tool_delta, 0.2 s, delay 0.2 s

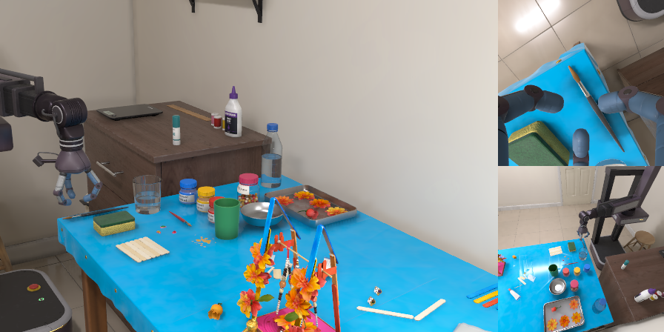R -457 616 1551, 0 100 0, 44 0 90, 40, tips 0 -28 133, 24 14 132, -24 14 132. Camera 667, 1 31 95, 100 -2 0

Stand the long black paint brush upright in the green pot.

R500500532500500500501t500500500i500500500m500500500
